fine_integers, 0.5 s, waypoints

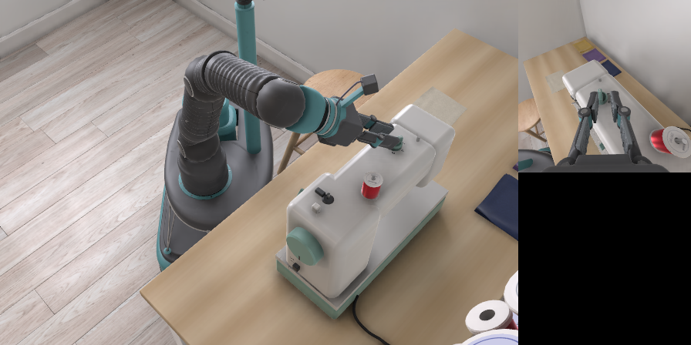R 455 432 325, -15 83 -54, 98 18 0, 20. Camera 1099 227 1068, -60 -3 -80, 0 100 -4
45519,43202,32521,-14445,-17217,-7908,1966

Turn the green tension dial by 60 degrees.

44392,45460,31073,-13478,-17666,-7492,1969
